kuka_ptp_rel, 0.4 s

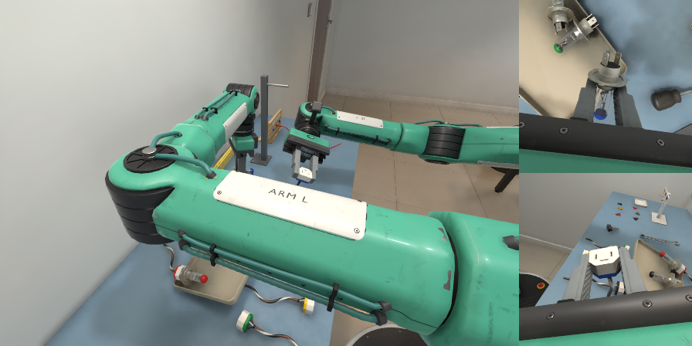R joints 65 -8 -65 59 -49 90 -100, 473 244 997, -81 54 -22, 46 82 33, 31. L joints 90 49 -93 87 89 -95 -58, 636 350 923, -10 11 -99, 99 -10 -11, 20. Torso joints 594. Camera 102 514 1353, 73 -30 -62, -39 -92 -1

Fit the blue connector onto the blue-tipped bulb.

R: PTP_REL {A1 -4.86, A2 2.48, A3 3.38, A4 2.63, A5 6.66, A6 -4.65, A7 9.80}
R: GRIP(0.1)
L: PTP_REL {A1 -0.28, A2 -4.21, A3 3.16, A4 -3.97, A5 8.04, A6 -3.80, A7 16.17}
L: GRIP(0.3)
